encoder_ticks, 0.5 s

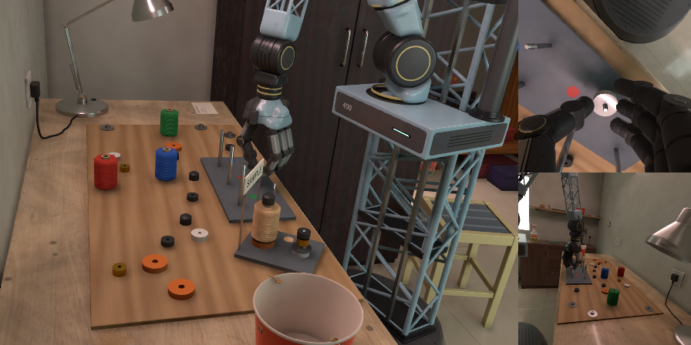R joints 25 24 21 143 -28 17 -94, 449 -36 77, 0 1 -100, -42 91 1, 29, tips 0 -26 176, 30 20 177, 0 26 178, -30 20 177. Torso joints 527. Camera 1171 1009 623, -52 -75 -41, -85 52 11
2332,2325,2286,3670,1732,2238,981,29,0,-26,176,30,20,177,0,26,178,-30,20,177,527

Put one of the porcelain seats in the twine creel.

2267,2371,2217,3669,1687,2184,1026,29,0,-27,176,30,19,177,0,27,178,-30,19,177,527
